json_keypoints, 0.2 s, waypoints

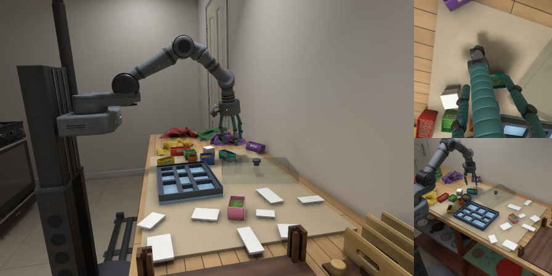R 692 27 99, 14 9 -99, 85 -52 7, 84. Base. Camera 358 -1137 396, 17 96 -23, 98 -18 -3
{"arm": {"points": [675.5, 16.3, 217.0, 647.4, 53.9, 94.9, 736.1, -0.2, 102.3]}, "base": [0.0, 0.0, 0.000]}

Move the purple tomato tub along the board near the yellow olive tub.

{"arm": {"points": [710.0, 31.5, 211.8, 687.5, 78.1, 89.4, 787.9, 25.8, 104.3]}, "base": [0.0, -0.3, 0.000]}
